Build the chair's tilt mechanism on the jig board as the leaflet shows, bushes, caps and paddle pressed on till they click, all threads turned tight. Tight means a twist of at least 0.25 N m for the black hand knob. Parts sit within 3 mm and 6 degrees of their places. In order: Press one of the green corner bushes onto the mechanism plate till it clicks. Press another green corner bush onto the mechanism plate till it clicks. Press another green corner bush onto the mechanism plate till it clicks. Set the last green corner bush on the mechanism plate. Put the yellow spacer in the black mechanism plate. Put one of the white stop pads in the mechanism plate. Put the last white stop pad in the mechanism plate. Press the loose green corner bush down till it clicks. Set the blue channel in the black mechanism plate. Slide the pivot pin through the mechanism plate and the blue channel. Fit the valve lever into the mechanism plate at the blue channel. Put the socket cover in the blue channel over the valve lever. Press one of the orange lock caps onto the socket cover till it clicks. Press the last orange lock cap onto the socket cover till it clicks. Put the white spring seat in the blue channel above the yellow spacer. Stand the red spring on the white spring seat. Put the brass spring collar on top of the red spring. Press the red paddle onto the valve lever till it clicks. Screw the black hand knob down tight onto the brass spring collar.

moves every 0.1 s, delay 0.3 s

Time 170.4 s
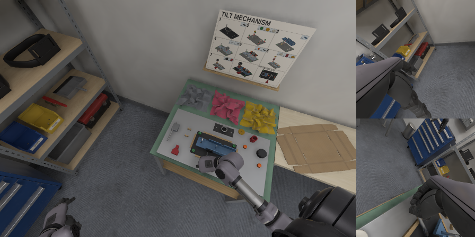C560 R539715297508597524401511490005t515536625i521553624m505560626r488543556l472540550e598645224 L391693242500600500560500420096t515512623i526395624m505394625r484394622l460398603e460651163 E464560

Rt501512496i500497499m500491496
Rt501516495i500495499m500489496r500500499
Rt501514495m500490496l500501500
Rt501507498i500499500m500494498
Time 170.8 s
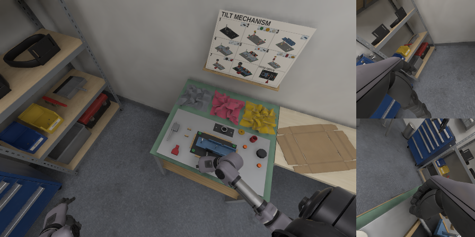C560 R539716298508597524401511490005t515536624i521555624m505559625r488542557l472540551e598645224 L391693242500600500560500420096t515512623i526395624m505394625r484394622l460398603e460651163 E464560

Rt500498500i500503500m500499499r500500501l500499500
Rm500500499l500499500
Rt500498500i500504500m500501499
Rt500499500i500503501
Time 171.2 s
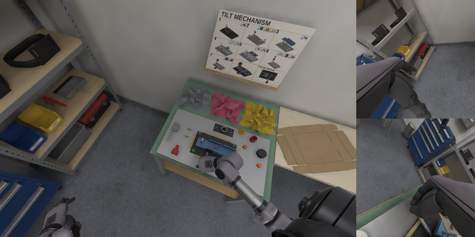C560 R539716298508597524401511490001t515539624i521551623m505559626r488542556l472540552e598645224 L391693242500600500560500420096t515512623i526395624m505394625r484394622l460398603e460651163 E464560

Rt500498500m500502500
R500501500t500494500i500505501m500505500
Rt500490500i501510501m500510500r500498504l500499504
Rt500490500i501512501m500510500r500499505
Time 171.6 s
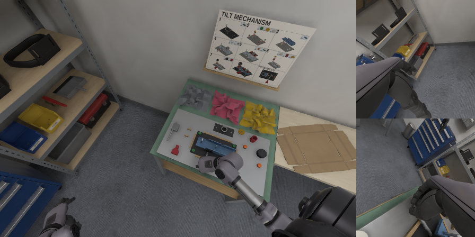C560 R539716297508597524401511490007t515535624i521555623m505560625r488542557l472539552e598645224 L391693242500600500560500420096t515512623i526395624m505394625r484394622l460398603e460651163 E464560

Rt500494500m500505500r500499506l500499505
Rr500499505l500499504
Ri500502500m500499500l500499504
hold
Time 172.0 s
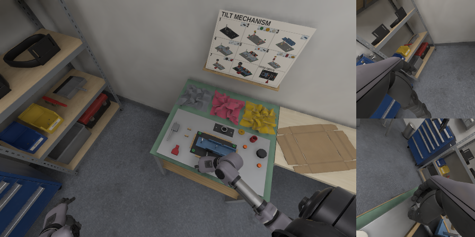C560 R539717297508597524401511490025t515526624i522564625m505569625r489541561l473538554e598645224 L391693242500600500560500420096t515512623i526395624m505394625r484394622l460398603e460651163 E464560

Rr500500501
R500500500498500501500
R501500501493500502500
R502500503490501503500
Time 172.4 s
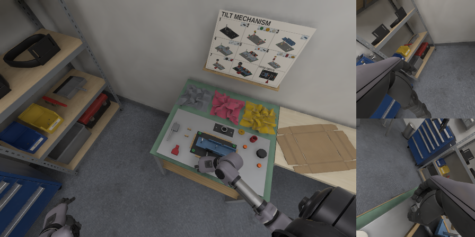C560 R539717297508597524401511490030t515524624i522569625m505570625r489540566l473537559e598645224 L391693242500600500560500420096t515512623i526395624m505394625r484394622l460398603e460651163 E464560

R502499504490501504500
R502500503489501504500
R501500502489501504500
R501500502492500504500
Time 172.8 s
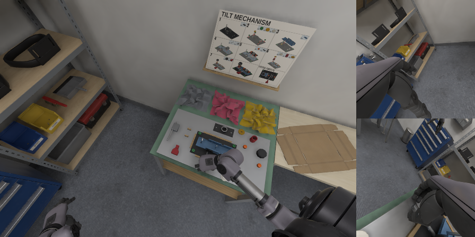C560 R539717298505599514401507490030t515524624i522569625m505570625r489540566l473537560e600645229 L391693242500600500560500420096t515512623i526395624m505394625r484394622l460398603e460651163 E464560

R501500501496500502500
hold
hold
R499500500
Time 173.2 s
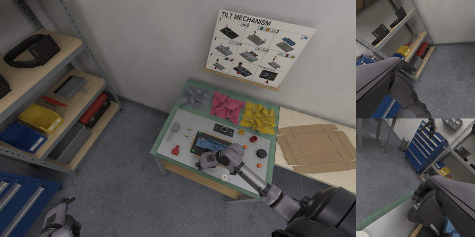C560 R540717298500600501401500490030t515524624i522569625m505570625r489540566l473537560e605644238 L391693242500600500560500420096t515512623i526395624m505394625r484394622l460398603e460651163 E464560

hold
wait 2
R500501501500498500500
R500502501500496500500
R500502501
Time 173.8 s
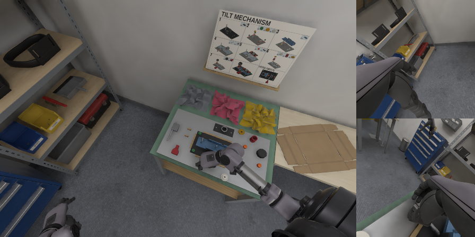C560 R540717298500600500400500490030t515524624i522569625m505570625r489540566l473537560e605644239 L391693242500600500560500420096t515512623i526395624m505394625r484394622l460398603e460651163 E464560

hold
R500501500
hold
hold
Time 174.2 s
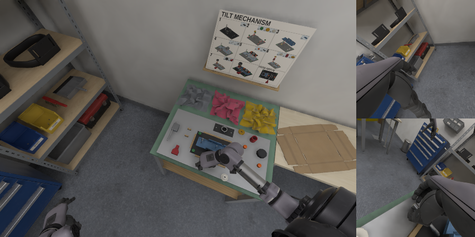C560 R539717299500600500401500487030t515524624i522569625m505570625r489540566l473537560e604644240 L391693242500600500560500420096t515512623i526395624m505394625r484394622l460398603e460651163 E464560

hold
Rt500501500i500499500m500499500
Rt500505500i500496500m500495500
Rt500508500i499493500m500492500
Rt500511500i499490500m500490500
Rt501505499i500498499m500498499
Rt503524491i499488496m500489495r500500498l500501498
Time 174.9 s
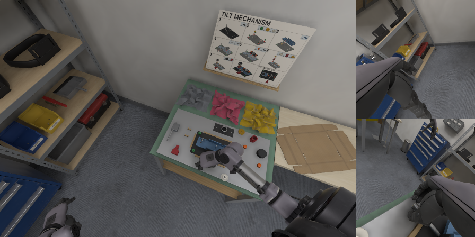C560 R539718299500600500401500487028t515525624i522568625m505568625r489540566l473537560e604644240 L391693242500600500560500420096t515512623i526395624m505394625r484394622l460398603e460651163 E464560

Rt506542476i498479490m500479488r500500497l500500497
Rt508550464i498473486m500471483
R500499500t507545467i498479489m500469481r500500497l500500498
R499495499500502500500t506538474i499486493r500500497l500500498
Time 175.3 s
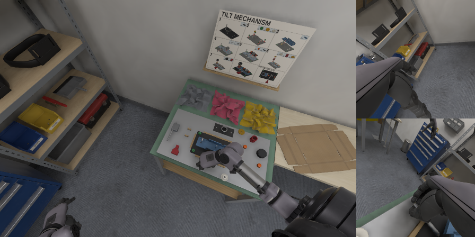C560 R539718299500600500401500487010t515535623i522560624m505562624r489540566l473537559e604644240 L391693242500600500560500420096t515512623i526395624m505394625r484394622l460398603e460651163 E464560

R498492497500505500500t506527484i499493497m500467481l500500498
R497490496500506500500t505521489i500495498m500471484r500500497l500500498
R498490497500506500500t505519491i500496498m500474486l500501498
R499493499t505519491i500496498m500473485r500501497l500501498
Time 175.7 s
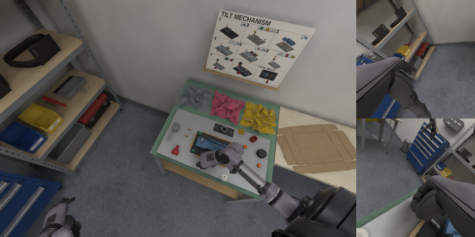C560 R539717298500600500401500488000t514545620i521547619m505567627r489540562l473538556e604644240 L391693242500600500560500420096t515512623i526395624m505394625r484394622l460398603e460651163 E464560

Rt506524489i499492497m500469483l500501498
Rt504527487i499492497m500468483r500501498l500501498
hold
Rt504528487i500495498m500474486r500501499l500501499
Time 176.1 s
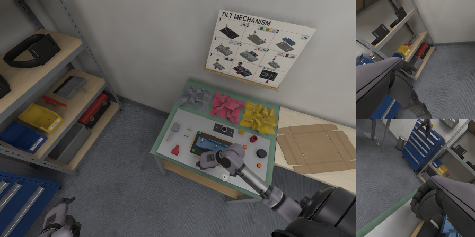C560 R539713297500600500400500496000t515542621i521548620m505566627r489540559l473538553e606643236 L391693242500600500560500420096t515512623i526395624m505394625r484394622l460398603e460651163 E464560

Rt503524489i500497498m500477487l500501499
Rt503520492i500499500m500478489r500501499
Rt502516493i500501500m500480490r500501499
Rt502513495i500502501m500481490
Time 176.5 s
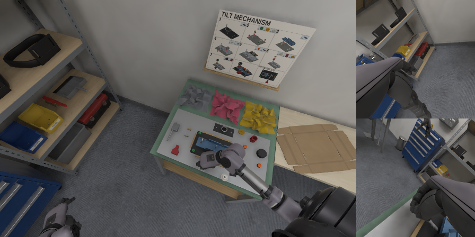C560 R539713297500600500400500495000t515540623i520546620m505564627r488541557l472539551e606643237 L391693242500600500560500420096t515512623i526395624m505394625r484394622l460398603e460651163 E464560

Rt501512496m500481491
R500499500500501500500m500481490
R500499500501504500500t501513495m500478488
R501500500502506500500
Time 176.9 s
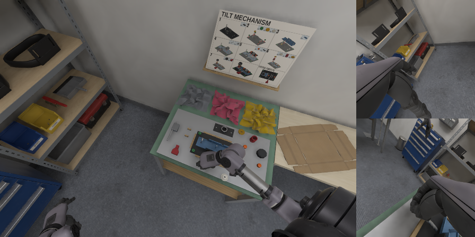C560 R539713297500600500400500495000t515540623i520546620m505564627r488543556l472540551e606643237 L391693242500600500560500420096t515512623i526395624m505394625r484394622l460398603e460651163 E464560

R501501499502507500500
R501500500502507499500t501518493i500499499m500479489
R501499500502507499500t501520492i500497499m500479489
R501500500502506500500t501521492m500478489
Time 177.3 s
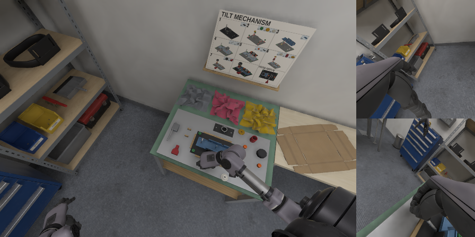C560 R539713297500600501400500501002t516538623i521548621m505563626r488543556l472540551e606643235 L391693242500600500560500420096t515512623i526395624m505394625r484394622l460398603e460651163 E464560

R501500500501504500500t501522491i500497499m500478488
hold
Rt500520492m500481490
Rt500518493i500499499
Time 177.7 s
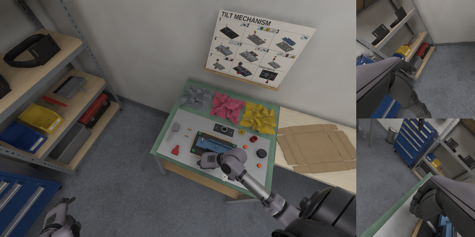C560 R539713297501600504401501511002t516538624i521547621m505562626r488543556l472540551e606643231 L391693242500600500560500420096t515512623i526395624m505394625r484394622l460398603e460651163 E464560

Rt500517493
Rt500516494i500499500
Rm500480490
Rt500517493m500480489
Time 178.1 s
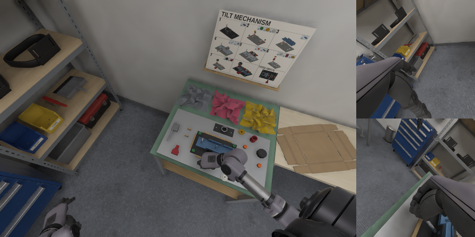C560 R539713297501600504401501512002t516538624i520547621m505562626r488543556l472540551e605643230 L391693242500600500560500420096t515512623i526395624m505394625r484394622l460398603e460651163 E464560

hold
Rt499516494m500482491
Rm500481490
R500500500501498499500
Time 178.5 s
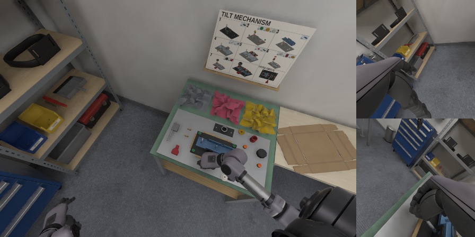C560 R539713297501600504401501512002t516537624i520547621m505562626r488543556l472540551e605643230 L391693242500600500560500420096t515512623i526395624m505394625r484394622l460398603e460651163 E464560

R500500500503497499500
R499500500503496499500
R499501500503496498500
Rt499515494
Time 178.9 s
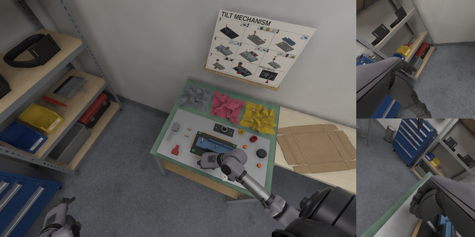C560 R539713297502600505401501511002t515537624i520547621m505562626r488543556l472540551e605643230 L391693242500600500560500420096t515512623i526395624m505394625r484394622l460398603e460651163 E464560

R500500500501499500500
hold
hold
Rt500517494i500499499m500480490
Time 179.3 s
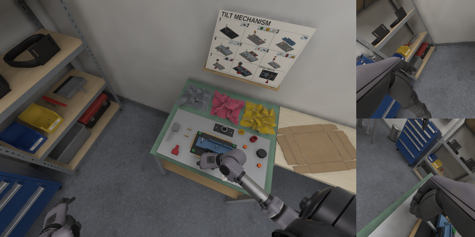C560 R539713298503600509400503506002t515537624i520547621m505562626r488543556l472540551e604644229 L391693242500600500560500420096t515512623i526395624m505394625r484394622l460398603e460651163 E464560

hold
Rt500518493
Rt500519493m500480489
hold
Rt500520493i500498499
hold
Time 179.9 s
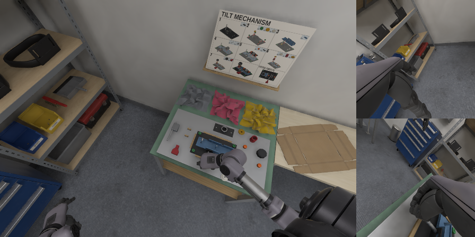C560 R539713298503600509400502506002t515537624i520546621m505561626r488543556l472540551e604643229 L391693242500600500560500420096t515512623i526395624m505394625r484394622l460398603e460651163 E464560

R499499501499503500500
R498499502499506500500
R499499503499505500500t500517494i500499500m500482491
R501500503
R502500504t500516494i500501500
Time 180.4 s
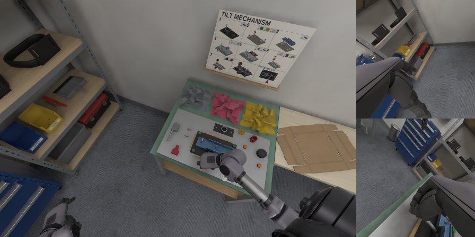C560 R539713298503600508400502509002t515537624i520546620m505562626r488543556l472540551e604643229 L391693242500600500560500420096t515512623i526395624m505394625r484394622l460398603e460651163 E464560

R502500504t500515495m500483491
Rt499514495i500501500
Rm500482490
Rt500515494
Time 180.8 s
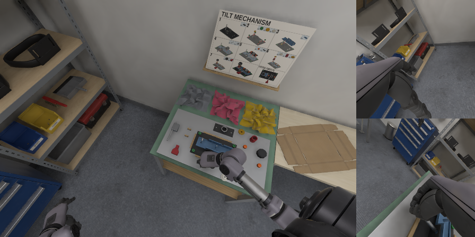C560 R539713299503600507401503512002t515537624i520547621m505562626r488543556l472540551e604644230 L391693242500600500560500420096t515512623i526395624m505394625r484394622l460398603e460651163 E464560

Ri500499500
Rt500517494m500482491
Rt500520493i500498499m500481490
Rt500522491i500497498m500480489
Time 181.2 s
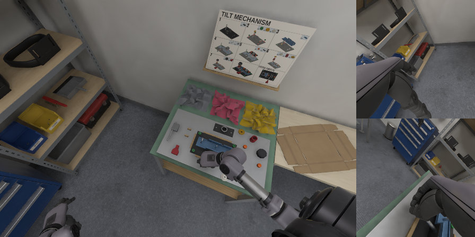C560 R539713300503600507401503512003t515536624i521547621m505561625r488543556l472540551e604644230 L391693242500600500560500420096t515512623i526395624m505394625r484394622l460398603e460651163 E464560

Rt500521492
Rt500520492i500498499
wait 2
R501500503
R502500506
R504499511t500519493i500499500
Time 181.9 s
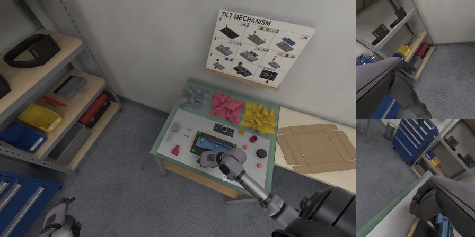C560 R539713300503600507401503512002t515537624i520546620m505561625r488543556l472540551e604644230 L391693242500600500560500420096t515512623i526395624m505394625r484394622l460398603e460651163 E464560

R506499514
R507500516
R507500516t499518494m500482491
R506499515t499517494i500501500
